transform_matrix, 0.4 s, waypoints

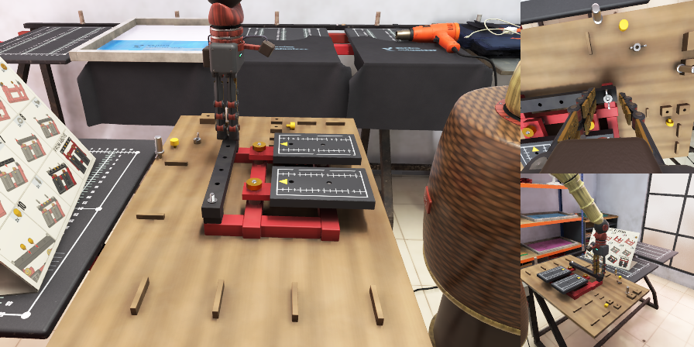R 610 -81 101, 0 0 -100, 6 -100 0, 49. Camera 370 729 461, 18 -85 -50, -98 -21 -1
matrix: 0.998 0.056 -0.003 0.610 0.056 -0.998 0.001 -0.081 -0.003 -0.001 -1.000 0.101; gripper: 0.049

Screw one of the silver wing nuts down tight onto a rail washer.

matrix: 0.566 0.825 0.002 0.610 0.825 -0.566 0.004 -0.082 0.004 0.000 -1.000 0.101
